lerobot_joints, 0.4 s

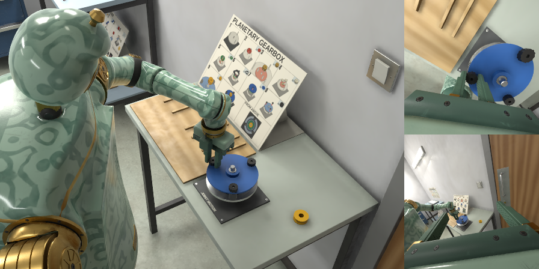R joints 21 60 22 107 -73 87 -64, 414 -332 1318, 39 92 -7, 92 -39 -6, 110. L joints 23 57 -35 120 95 -116 -51, 354 312 908, 0 0 -100, 73 -68 0, 25. Torso joints 397. Base. Camera 256 -589 1867, 5 73 -69, 100 -7 0
{"right_j1.pos": 20.7, "right_j2.pos": 59.6, "right_j3.pos": 22.5, "right_j4.pos": 107.0, "right_j5.pos": -72.7, "right_j6.pos": 86.8, "right_j7.pos": -63.7, "right_grip.pos": 100, "left_j1.pos": 22.8, "left_j2.pos": 56.9, "left_j3.pos": -35.4, "left_j4.pos": 119.6, "left_j5.pos": 95.0, "left_j6.pos": -115.9, "left_j7.pos": -50.8, "left_grip.pos": 23, "t1.pos": 397.0, "forward.pos": 0.0, "left.pos": 0.0, "turn_left.pos": 0.0}

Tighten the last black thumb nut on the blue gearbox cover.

{"right_j1.pos": 20.7, "right_j2.pos": 59.6, "right_j3.pos": 22.4, "right_j4.pos": 106.9, "right_j5.pos": -72.7, "right_j6.pos": 86.8, "right_j7.pos": -63.8, "right_grip.pos": 100, "left_j1.pos": 21.2, "left_j2.pos": 55.3, "left_j3.pos": -32.8, "left_j4.pos": 119.4, "left_j5.pos": 95.2, "left_j6.pos": -118.7, "left_j7.pos": -105.4, "left_grip.pos": 0, "t1.pos": 397.5, "forward.pos": 0.1, "left.pos": 0.0, "turn_left.pos": 0.0}
